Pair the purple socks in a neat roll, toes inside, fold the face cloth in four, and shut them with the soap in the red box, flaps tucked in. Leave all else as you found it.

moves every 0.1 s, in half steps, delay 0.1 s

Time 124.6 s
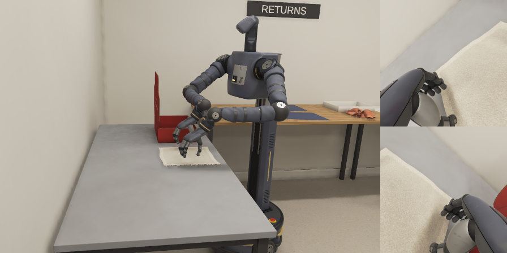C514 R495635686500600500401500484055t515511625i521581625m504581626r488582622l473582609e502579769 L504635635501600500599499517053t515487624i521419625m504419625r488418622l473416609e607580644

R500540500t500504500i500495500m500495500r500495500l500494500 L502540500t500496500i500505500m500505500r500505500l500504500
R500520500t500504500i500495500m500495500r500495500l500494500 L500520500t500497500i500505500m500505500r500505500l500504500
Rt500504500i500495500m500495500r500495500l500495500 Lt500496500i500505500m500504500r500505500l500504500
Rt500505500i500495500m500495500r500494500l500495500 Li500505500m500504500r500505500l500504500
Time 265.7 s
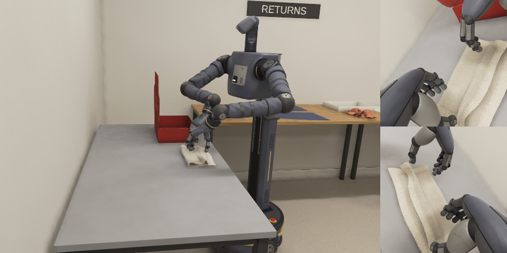C514 R518627679500600501430500429054t515512624i521581625m504582625r487582622l473584609e498574769 L513627638500600500589500455054t515488624i521419626m504419625r488419621l472416609e610569638

R513502489500464500500 L477502514500536500500
R513502487500464500500 L477502514500536500500
R515502485500464498500 L479502516500538500500
R513502485500464498500 L481502518500538500500
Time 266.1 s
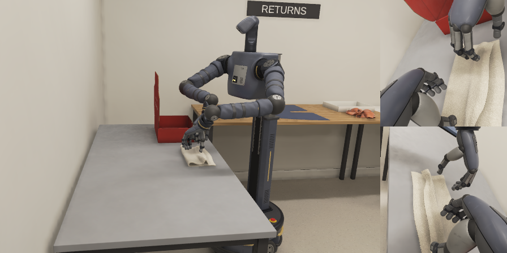C514 R520627677499600500449500414054t515512624i521581625m504582625r487582622l473584609e496572770 L509627640500600500576500434054t515488624i521419626m504419625r488419621l472416609e599571640

R511502483500464500500 L484504519500536500500
R510506475500464500500e507502493 L486506525498536500500
R511508467500464500500e515508487 L489506533498536500500
R511508463498464500500 L491510537500536500500
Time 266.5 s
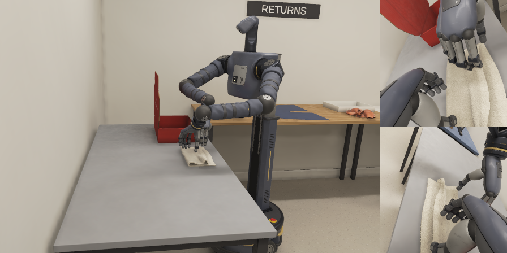C514 R523628673500600500475500403054t515512624i521581625m504582625r487582622l473584609e496571769 L505628644500600500554500416054t515488624i521419626m504419625r488419621l472416609e588572644

R507508461498464500500 L493510539500536500500
R505508459500462500500 L493508541500536500500e465496515
R505508463500466500500 L495508537500534500500
R504504480498480500500 L498504522500520500500
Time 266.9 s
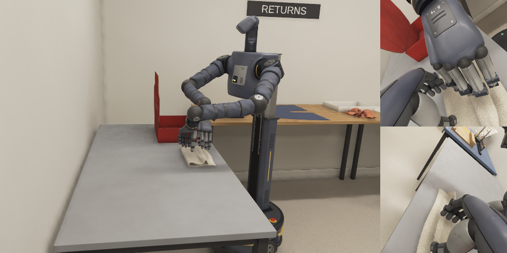C514 R525630663500600500507500400054t515512624i521581625m504582625r487582622l473584609e501570763 L503630654500600500525500403054t515488624i521419626m504419625r488419621l472416609e580572647

R502502494 L499502508
hold
R500500502500500500500
hold
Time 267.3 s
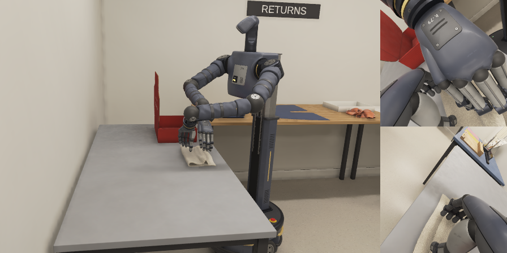C514 R525631660500600500516500401054t515512624i521581625m504582625r487582622l473584609e503570761 L502631657500600500516500401054t515488624i521419626m504419625r488419621l472416609e577572648

R498500506 L502498496
R495496539 L506492471506496502500
R490492571 L510486445514494503500
R483490586 L513484435516492503500
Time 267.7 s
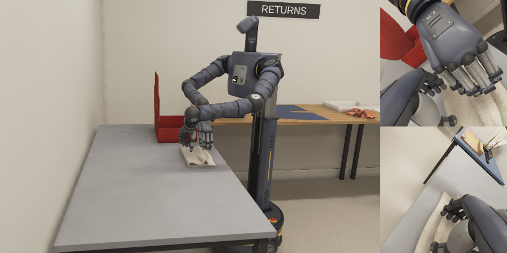C514 R525631666500600500516500401054t515512624i521581625m504582625r487582622l473584609e500570764 L503630652499600503518504402054t515488624i521419626m504419625r488419621l472416609e578572648

R485492586 L517484440516492505500
R490494569e465494557 L532486453518490505500
R494496547 L548492468518490505500
R498496524 L559500483518490505500
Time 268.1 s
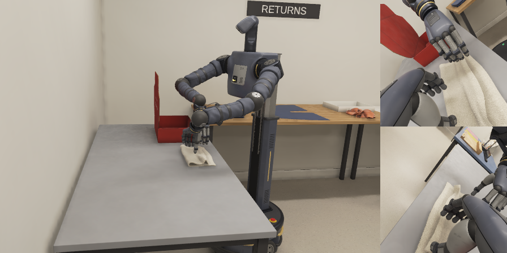C514 R522629682500600499516499401054t515512624i521581625m504582625r487582622l473584609e490570779 L508627641495598517524518405054t515488624i521419626m504419625r488419621l472416609e577570647

R501498510 L564504493518490505500
R498500504 L566512501518490505500
R498500504 L561516507516492505500e571516488
L537510507
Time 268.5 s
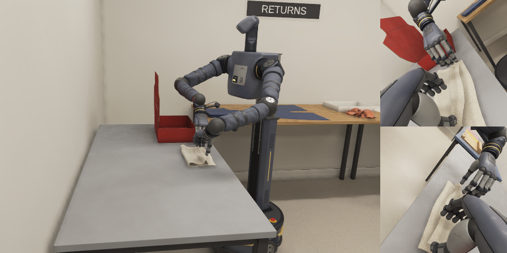C514 R521629685500600500516500401054t515512624i521581625m504582625r487582622l473584609e488570783 L522628640490595530530532410054t515488624i521419626m504419625r488419621l472416609e593574644

hold
hold
L498502500
hold
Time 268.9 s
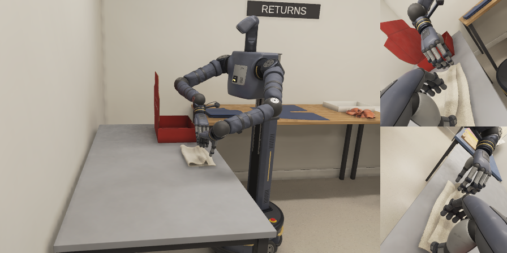C514 R521629685500600500516500401054t515512624i521581625m504582625r487582622l473584609e488570783 L525629641489594532531534411054t515488624i521419626m504419625r488419621l472416609e598575642

L500500500500498500500
L496500496498486496500
L489502491495472492500
L485504489493466493500
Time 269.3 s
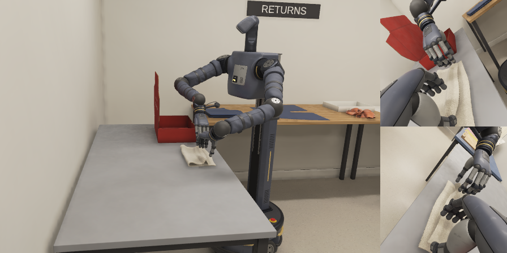C514 R521629685500600500516500401054t515512624i521581625m504582625r487582622l473584609e488570783 L524629640488595530538532413054t515488624i521419626m504419625r488419621l472416609e599575642

L485502489494464495500
L487502489494464495500
L487502489493464493500
L485502489493466493500
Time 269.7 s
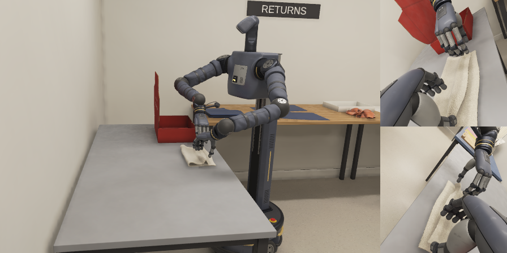C514 R521629685500600500516500401054t515512624i521581625m504582625r487582622l473584609e488570783 L521630637487597522562525426054t515488624i521419626m504419625r488419621l472416609e607575641

L485502489491466493500
L485504489491464493500
L485504489493464493500e519486492
L485502489493466493500
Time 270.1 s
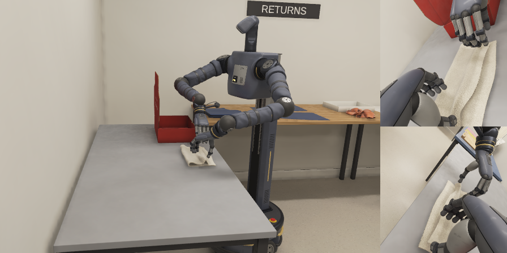C514 R521629685500600500516500401054t515512624i521581625m504582625r487582622l473584609e488570783 L518631635488598514579518441054t515488624i521419626m504419625r488419621l472416609e612574640

L485502489494466495500
L485504489494466495500
L487504491493466493500
L489508489493464491500
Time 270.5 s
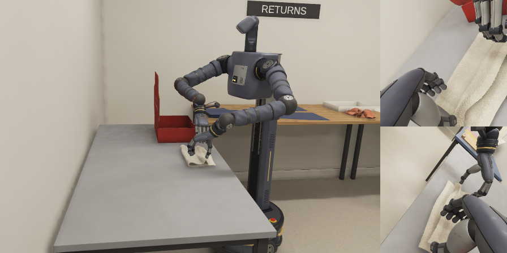C514 R521629685500600500516500401054t515512624i521581625m504582625r487582622l473584609e488570783 L514632632491599505594510467054t515488624i521419626m504419625r488419621l472416609e614571639

L491516489495464490500
L493522491497466490500
L497528492499468490500
L500532494500480494500
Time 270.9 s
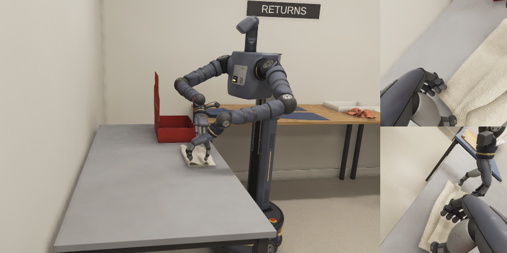C514 R521629685500600500516500401054t515512624i521581625m504582625r487582622l473584609e488570783 L513636629498600500600502492054t515488624i521419626m504419625r488419621l472416609e614570639

L502532498500492498500
L502522500
hold
hold
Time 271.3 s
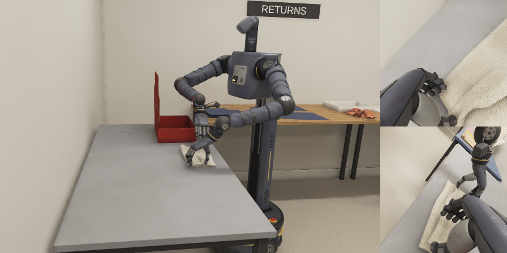C514 R522629685500600500516500401054t515512624i521581625m504582625r487582622l473584609e488570783 L513640628499600500600501499054t515488624i521419626m504419625r488419621l472416609e612572639

hold
L510504499t500509500i500491499m500490500r500492500l501495500
L518504501t500519500i500480499m500479500r500483500l501488497
L520504500t500525498i500475498m500474499r500482500l500486496
L520504500t501522496i499480497m500477498
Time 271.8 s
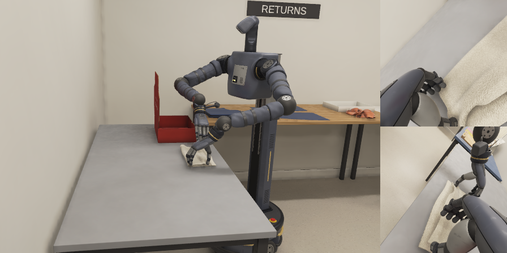C514 R521629685500600500516500401054t515512624i521581625m504582625r487582622l473584609e488570783 L514640628499600500600501499062t515492624i521414625m504414625r488414622l472413609e614571639

L516504501i499488497m500485498r500495500
L510502499t500500501l500497499
L504500500t499493503i500499500m500498500
L502496500i500503501m500502500
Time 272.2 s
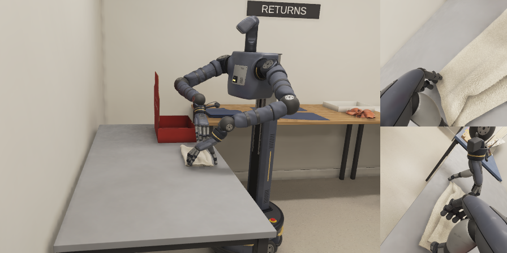C514 R521629685500600500516500401054t515512624i521581625m504582625r487582622l473584609e488570783 L518641628500600500600500499096t516516621i520389622m504388623r487398622l472401605e617570639

L502488500t500495502i501507503m500505501
L502474500i501507502m500507501
L502456500i501504501m500507501e507476491
L500446500m500506501e507470489
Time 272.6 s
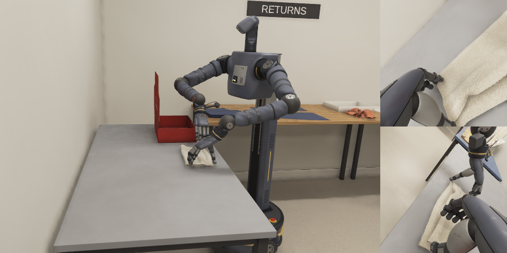C514 R521629685500600500516500401054t515512624i521581625m504582625r487582622l473584609e488570783 L518638628500600500600500499096t515508624i521396625m504392624r487398622l472401605e618569638

L500464500e505482494
hold
L500500500
hold
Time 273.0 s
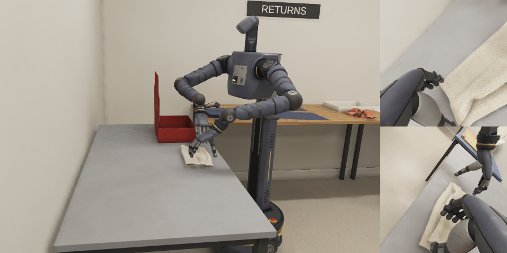C514 R521629685500600500516500401054t515512624i521581625m504582625r487582622l473584609e488570783 L518631628500600500600500499095t515508624i521398625m504398625r487398622l472401605e619565637

R500500500 L498500502500502500500t500496500i500505500m500504500r500504500l500504502
R499500492 L491498509500516500500t500488500i500513500m500512500r500512500l500511504
R499502482 L481498516500530500500i500512500m500512500l500511504
R496504476500502500500 L475498518500536500500t500490500i500512500m500512500r500511500l500509502
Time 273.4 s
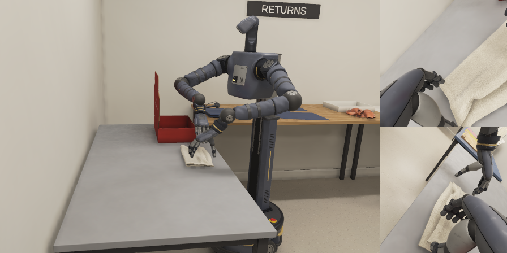C514 R521629684500600500516500401054t515512624i521581625m504582625r487582622l473584609e488570782 L518631629500600500600500493084t515503625i521405626m504403625r487403622l472405607e618566637

R496504474 L475498518500538500500t500490500i500505500m500510500r500510500l500506501
R498502476500502500500 L476496520500538500500t500495500i500505500m500505500r500505500l500504500
R498502478500502500500 L476498520500536500500t500496500i500504500m500504500r500504500
R498502478500502500500 L476498520500536500500t500501500i500501500m500501500
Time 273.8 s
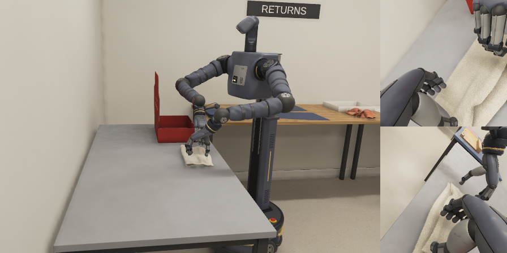C514 R521630679500600500514500401054t515512624i521581625m504582625r487582622l473584609e491570778 L512630633500600500594500466059t515490625i521415625m504417625r488416622l472416609e610568638

R498504478 L476498520500538500500t500493500i500503500m500503500
R500504476500502500500 L476498520500538500500t500498500i500501500m500501500
R500502476 L475496518498536500500t500492500i500505500m500503500
R502500478 L477498518498536500500t500501500i499500500m499500500
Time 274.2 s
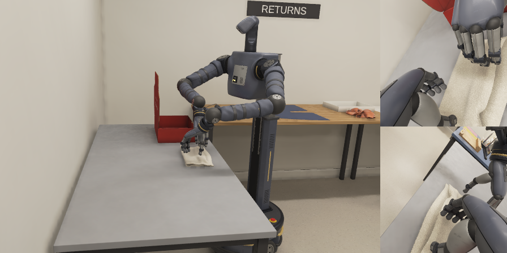C514 R520630674500600500513500401054t515512624i521581625m504582625r487582622l473584609e493570773 L507630638500600501580500440053t515486625i521419625m504419625r488418622l473416609e599571640

R502500478 L480498520500536500500i500499500m500499500
R504502478 L480498524500538500500m500499500
R504502478 L482500526500538500500
R504500478 L488502531500536500500
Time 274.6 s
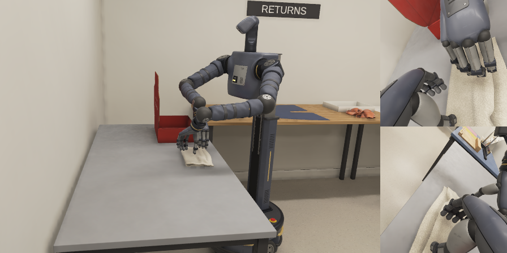C514 R521631668500600500513500401054t515512624i521581625m504582625r487582622l473584609e496570768 L502629642500600500560500420053t515487625i521419625m504419625r488418622l473416609e588571643

R504500478 L493504535500536500500
R504500478 L493504535500536500500
R504500476 L493504535500536500500e461494517
R504502476 L495504537500536498500e461492517
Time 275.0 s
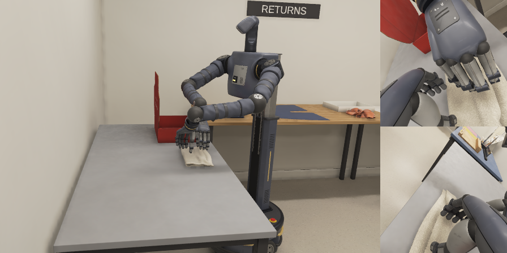C514 R522631663500600500513500401054t515512624i521581625m504582625r487582622l473584609e500570764 L500630649500600500536500407053t515487625i521419625m504419625r488418622l473416609e579571647

R504500480 L495504535500534498500e465494519
R503500488 L496502520500522500500
L498500506
hold
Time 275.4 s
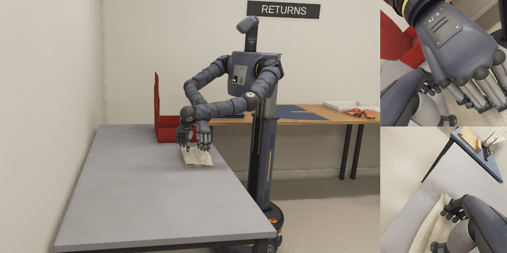C514 R522631659500600500513500401054t515512624i521581625m504582625r487582622l473584609e503570760 L499631656500600500513500401053t515487625i521419625m504419625r488418622l472416609e572570651

hold
R494524500t500505500i500495500m500495500r500495500l500496500 L500524500t500495500i500505500m500505500r500505500l500505500
R488546499 L498546500
R492550499t500505500i500495500m500495500r500495500l500496500 L498550500t500495500i500505500m500505500r500505500l500505500
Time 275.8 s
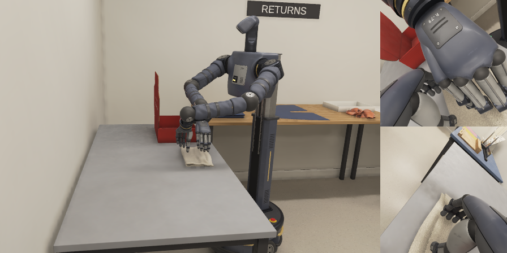C514 R522633659500600500513500401052t515513624i521580626m504581625r487581622l473583609e504571760 L499633656500600500512500401052t515486625i521420625m504420625r488419622l472418609e571571651

R498540498t500504500i500495500m500495500r500495500l500496500 L498540498t500495500i500505500m500505500r500505500l500505500
R500520500t500504500i500495500m500495500r500494500l500496500e506504498 L500522500i500505500m500505500r500505500l500505500
R500506502t500504500i500495500m500495500r500494500l500496500e498496500 Lt500496500i500505500m500505500r500505500l500505500
Rt500504500i500494500m500495500r500494500l500496500 Lt500495500i500505500m500505500r500506500l500505500
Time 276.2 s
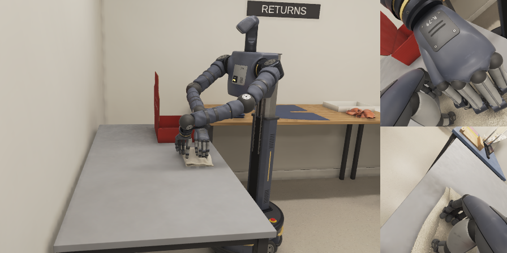C514 R521640658500600500513500401041t515518624i521574626m504574625r487574622l473577609e507574759 L498640656500600500513500401040t515481625i521426626m504427625r488426622l472425609e569573655

Rt500505500i500494500m500495500r500494500l500496500 Lt500494500i500505500m500505500r500506500l500505500
Ri500494500m500495500r500494500l500496500 Li500506500m500505500r500506500l500505500
Rt500505500i500494500m500495500r500494500l500495500 Lt500493499i500506500m500505500r500506500l500505500
Rt501506500i500494500m500495500r500494500l500495500 Lt500493499i500506500m500505500r500506500l500505500
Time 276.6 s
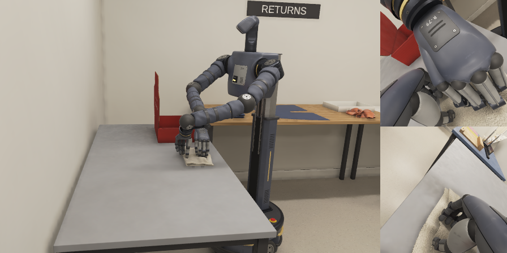C514 R521641658500600500513500401033t514521625i521568626m504569625r487567622l473573609e507574759 L498641656500600500512500401032t515478625i521430626m504431625r488432622l472430609e569574655

Rt501506500i500494500r500494500l500495500 Lt500493499i500506499m500505500r500506500l500505500
Rt501506500i500493500m500496501r500494499l500495500 Li500507500m500505500r500506500l500505500
Rt500506500i500493500m500496501r500494499l500495500 Lt499495500i500506500m500505500r500506500l500505500
Rt500507499i500493499m500495500r500494500l500495500 Li500506500m500505500r500506500l500505500
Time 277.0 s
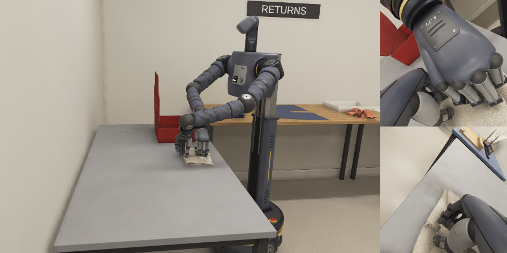C514 R521641658500600500513500401021t515526625i521561626m504563625r487559622l472566609e507574759 L498641656500600500512500401020t516472624i521437626m504437625r488440622l472437609e569574655

Rt500507500i500492499m500494500r500495500l500494500 Lt499495500i500508499m500505500r500506500l500505500
Rt501507500i500492499m500494500r500495500l500494500 Lt499494500i500508499m500505500r500506500l501505500
Rt501502500m500495500r500494500l500494500 Lt499493499i500508499m500505500r500506499l501506500
Rt501502499m500494500r500495500l500494500 Lt499497499i499508499m500506500r500505499l500505500
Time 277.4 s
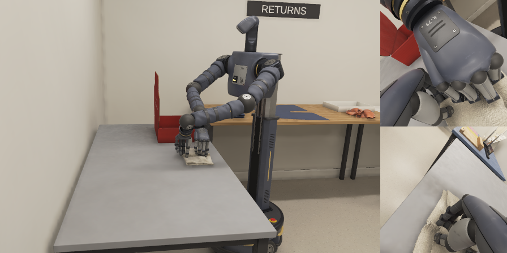C514 R521640658500600500513500401012t514529626i521555627m504558626r487552622l472559609e507574759 L498640656500600500512500401012t516470625i522443626m504442626r487448622l472443609e569574655

Ri499496499m500493500l500494500 Li499508498m500506499l500505500
Rm500493499l501494500 Lt500490498i499506498m500503499r500501500
Rt501507499i500495499m500498499 Lt501479494i499510496m500505497
Rt502518496i499489496m501496497 Lt503469489i499515494m501507496
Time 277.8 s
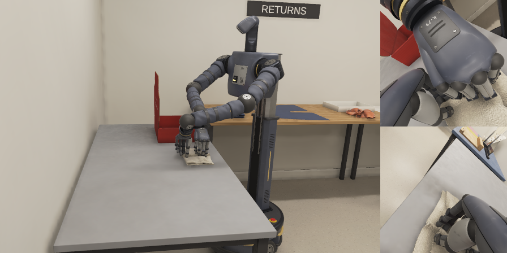C514 R521640658500600500513500401011t514528625i521554627m503553627r487548622l472551610e507573759 L498640656500600500512500401009t515471625i521447626m504445626r487453621l472450609e569574655

R498506502t503528491i499484494m501493496 L500506496t503467486i498517492m501508495l500501500
R498494502t505534487i498482492m501491496 L500494498m501508496r500501500
R500476500t505532487i498482492 L502476498i494516493
R500454500t505532487m501490496 L500454498t502470487i491513494
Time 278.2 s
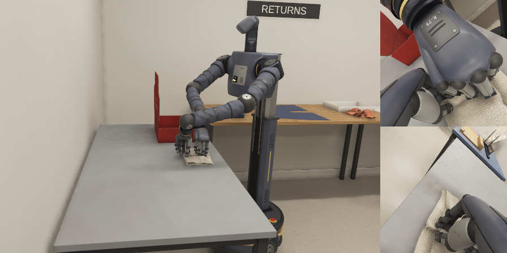C514 R521640659500600500513500401004t513532625i523549625m504552625r487549622l473549610e507573759 L498640656500600500513500401003t517466624i528449625m505446625r487453621l472451609e569573654

R500442502i498483492 L500442500i492515493
R502460502t506532487 L500460502i496519492
Ri499482492 L500486500
R502500500
